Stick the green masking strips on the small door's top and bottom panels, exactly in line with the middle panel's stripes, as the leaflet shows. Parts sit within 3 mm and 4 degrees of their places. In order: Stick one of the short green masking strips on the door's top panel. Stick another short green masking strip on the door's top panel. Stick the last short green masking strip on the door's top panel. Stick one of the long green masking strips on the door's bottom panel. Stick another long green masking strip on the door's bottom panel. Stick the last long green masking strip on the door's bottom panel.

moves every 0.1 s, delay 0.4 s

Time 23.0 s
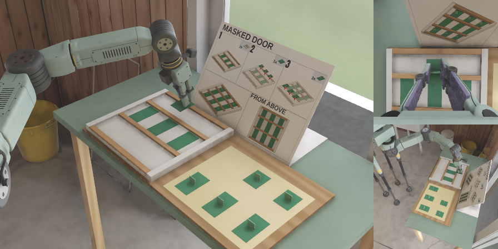C535 R501687557522594527566505425021e400643517

R492512511
R497508505
R499504502
hold
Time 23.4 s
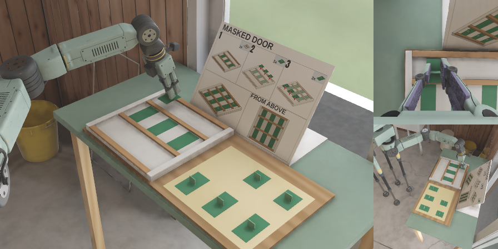C535 R490691574526594522567499426021e395648518

hold
hold
hold
hold
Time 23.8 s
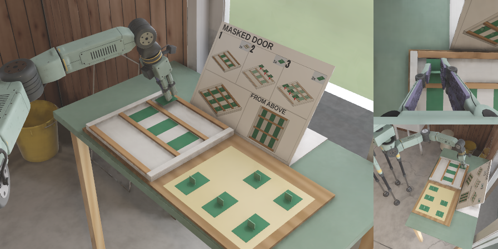C535 R487695578526594523567499426021e395650518

R500507500
R500513500
R500513500
R500506500500500500510
R500503500
R500503500
R500504500
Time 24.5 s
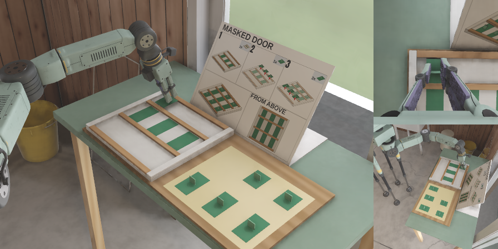C535 R487698578526594523567500426021e395651518

R500503500
R500503500500500500491
R500504500
hold
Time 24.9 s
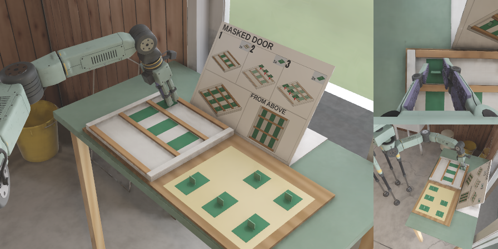C535 R487700578526594523567500426031e394652518

hold
R499504501500500501490
R500504501500500501490
R500504500
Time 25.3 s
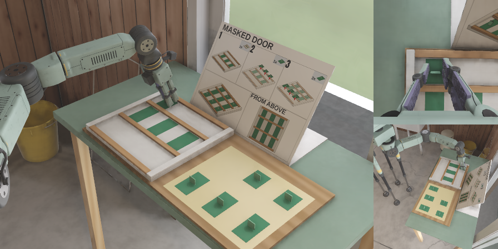C535 R488701578526594523567499426028e394652518

hold
hold
R500504500500500500504
hold
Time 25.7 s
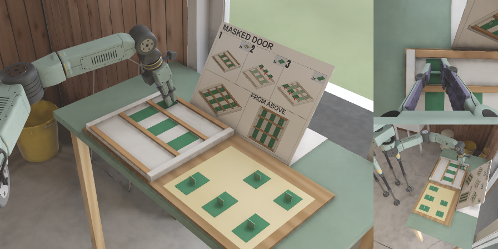C535 R487701578526594522567499426021e395652518

hold
hold
hold
R500501500
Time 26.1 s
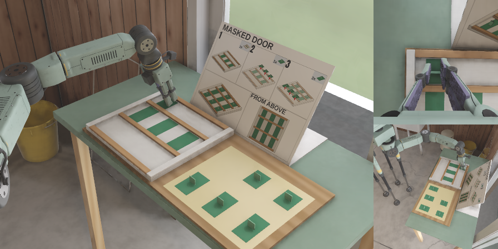C535 R487701578526594522567499426021e394652518

R500498500
R500497500
hold
hold
R500500500
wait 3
R500499500500500500512
hold
hold
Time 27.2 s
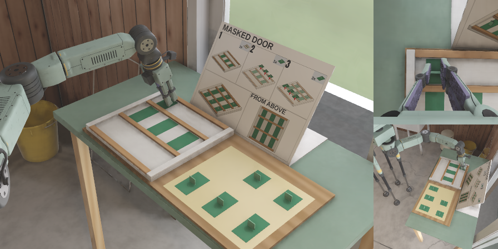C535 R487701578526594522567499426021e394652518

hold
hold
hold
R500497499
R502489496
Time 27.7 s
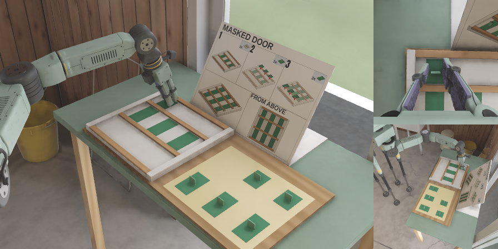C535 R487700578526594522567499426033e394652518

R507480489500501501500
R515474477
R522475466
R526479457
R528485455
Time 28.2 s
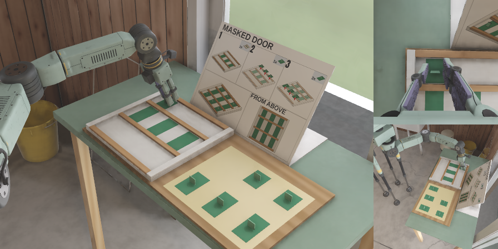C535 R487700578526594522567499426033e394651518

R530489453
R530492452499500501500
R530494452
R530496452
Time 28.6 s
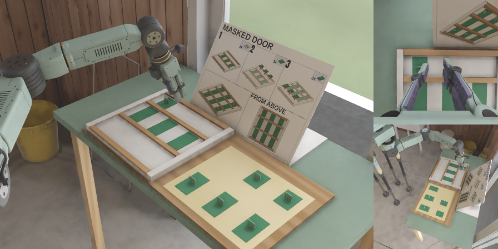C535 R495689566525594522567500425033e397645517

R531497452
R531499452
R530501453499501501500
R531502451
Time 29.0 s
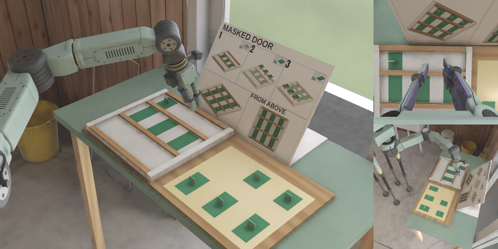C535 R507685546525594522567500426033e404641516

R531502452
R530504454e534501489
R531506453e536502487
R532508454e537503485
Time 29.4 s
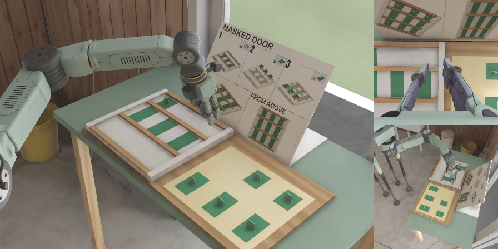C535 R520685526524595521566500425033e416638514

R532509454
R529512457499500500500
R526514464
R521515475
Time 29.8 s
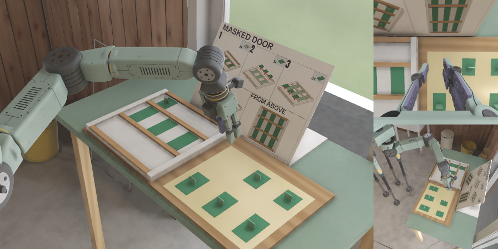C535 R533686507523595521566500425033e430638509

R514514485
R508511492
R504507498
hold
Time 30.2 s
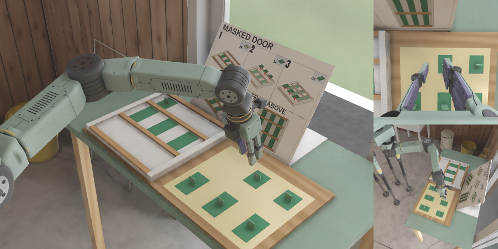C535 R545691490523595520566500425033e444640502

hold
hold
hold
hold
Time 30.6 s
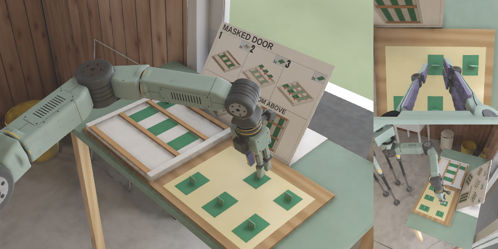C535 R549696486523595520566500425033e449642500

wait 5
R503513503
R505524505500501500500
R505524505
R503512502
hold
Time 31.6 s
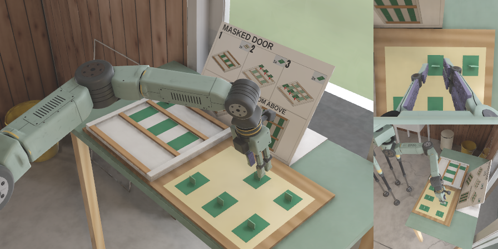C535 R549696486523595520566500425033e449642500

hold
R500500500500500500467
hold
R500500500
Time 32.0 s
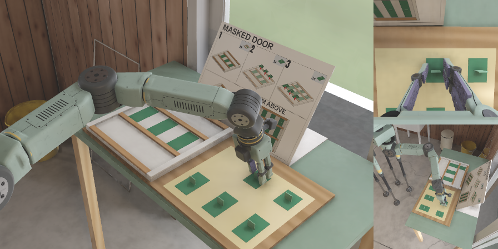C535 R551703487523595520565500424033e450646500

hold
hold
hold
hold
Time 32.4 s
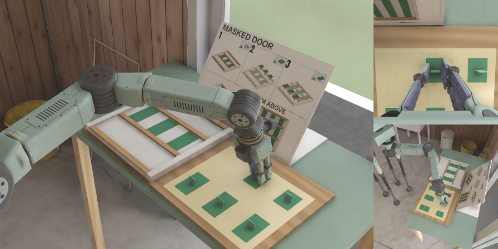C535 R551703487523595520565500424027e450646500

hold
R507498493515500513500
R513494487527500523500
R513491486523500519500
hold
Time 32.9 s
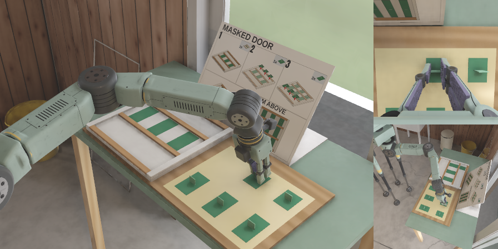C535 R551703487523595520565500424021e450646500

hold
R501495498502501499500
hold
hold
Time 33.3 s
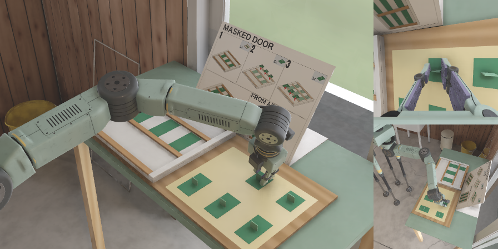C535 R554703484502591542562532428024e465642484

R500498500495501496500
R498500502490501491508
R495502506486501488500
R492504509486500489500
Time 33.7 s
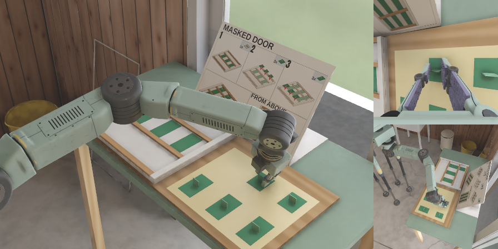C535 R554703484502590544562533429024e466642483

R489505513488499491490
R485505517491499493510
R482504520
R483504521499499501493
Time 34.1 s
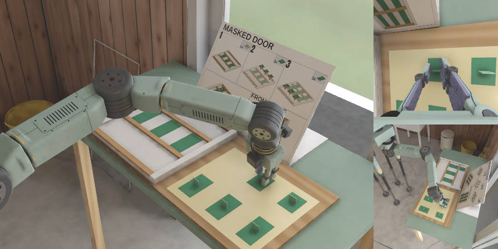C535 R554702484513593534564518425023e459642490

R487503516
hold
hold
hold
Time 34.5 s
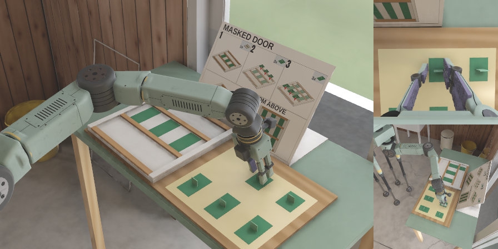C535 R550702488526595519565498424037e448645501

R500500500500500500500
hold
hold
hold
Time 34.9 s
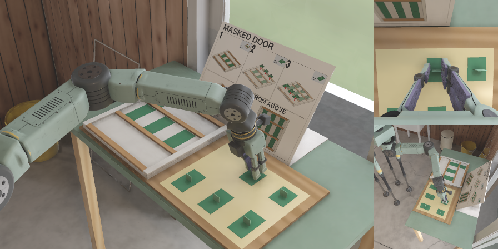C535 R548702491525595519565498424025e445645503

hold
R499502501501499502500
R500504501502498503500
R500505501
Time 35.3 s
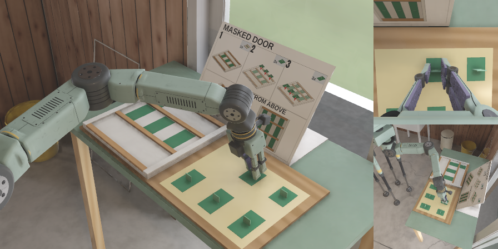C535 R548702491526595518565497424023e445645503

R500505501501499501500
hold
hold
R500501501500500500477
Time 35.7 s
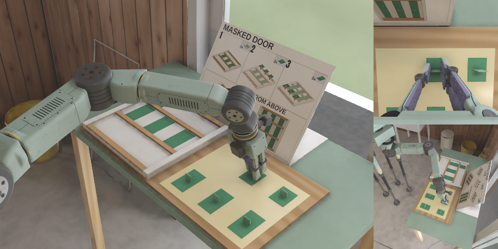C535 R548703490524595520566499425023e446645502

hold
hold
hold
hold
hold
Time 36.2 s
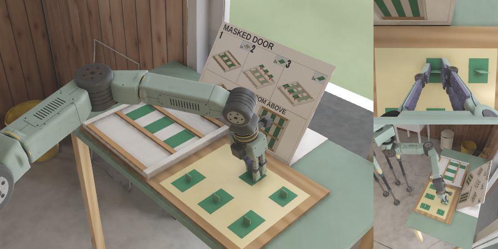C535 R548704490523595521566500425023e447645502

hold
hold
R503500497511500510500
R506498493521500518500
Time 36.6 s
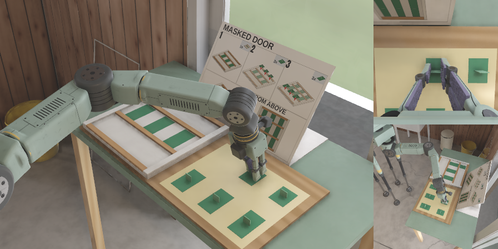C535 R549704490523595520566500425021e447645502

R507498493519500516500
R505499494
hold
hold
R501501499496501495510
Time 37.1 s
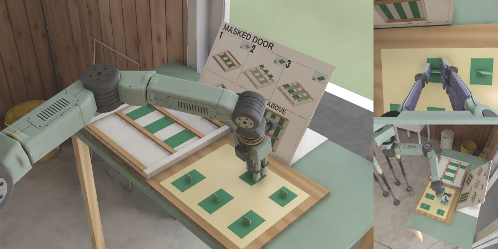C535 R549703490516595528566511426023e455642495

R499501502491501490504
R498502503487501488500
R497503503488500489500
R498502502492500493500
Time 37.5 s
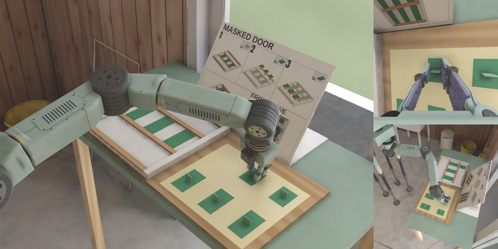C535 R549703490506592538565526428024e459641491

hold
hold
R500500500500500500500
R500500500500500500472
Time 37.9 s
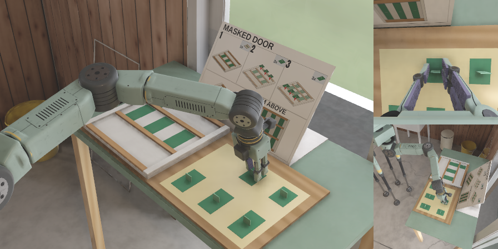C535 R549703490520595524566505425028e449644500

hold
hold
R499500501500500500500
hold
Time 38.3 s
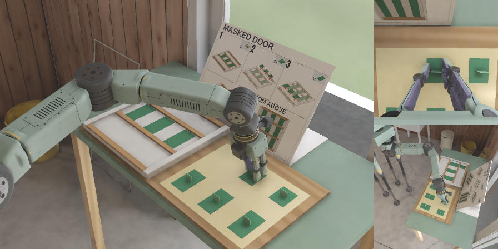C535 R548704491522595521566501425028e447645501

hold
hold
hold
R510496488511500511500
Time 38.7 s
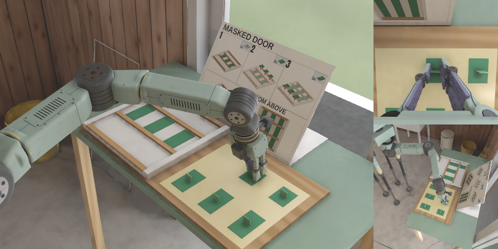C535 R549704490523595521566501425021e447645501

R520491478521500519500
R521489476519501516500
R509495489510500507500
hold
hold
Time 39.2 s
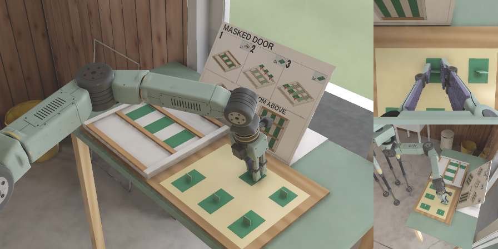C535 R549704490518595525567507426022e451644499

hold
hold
R500500499
R501500499
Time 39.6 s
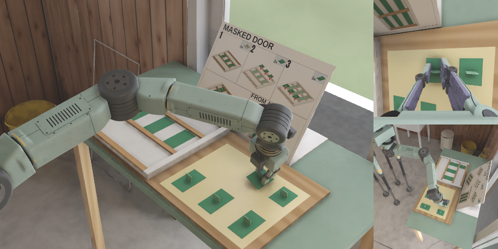C535 R554701484505591540564528428021e464641485

hold
hold
hold
R496490504499500498500
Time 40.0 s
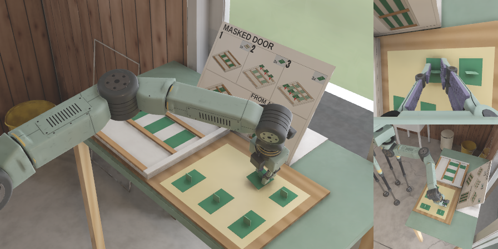C535 R554701484505591541564528428021e464640485

R492480511497500497500
R483474526496499497500
R474477538496499497500
R469481546496499497500
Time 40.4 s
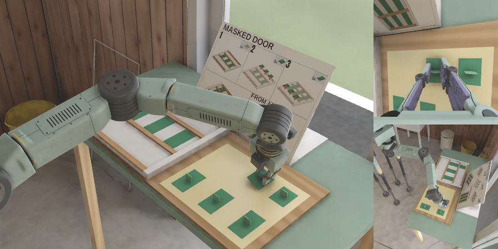C535 R554701484505591541563528428021e465641484

R467485548496500497500
R467489549496500498500
R467492548497500498500
R467495550497499497500
